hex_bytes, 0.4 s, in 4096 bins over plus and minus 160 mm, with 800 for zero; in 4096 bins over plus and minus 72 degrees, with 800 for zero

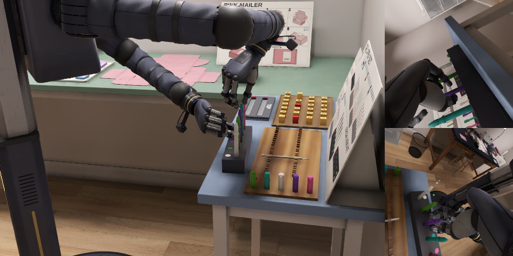R 108 453 1225, -6 99 8, -82 0 -57, 20, tips 15 29 125, 24 64 125, 6 64 125, -10 40 66, -22 39 60. L 92 546 1231, 93 26 -28, 28 0 96, 9, tips 15 -30 124, 15 -64 126, 7 -43 74, -10 -41 66, -22 -39 59. Base. Camera 615, -2 39 92, 100 5 0

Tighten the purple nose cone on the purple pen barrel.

7F47D78267DB881506CB28008008008008008008008008008008008008008008008038067FB800800800E74800800800800800800800800800800800800800800800800800800
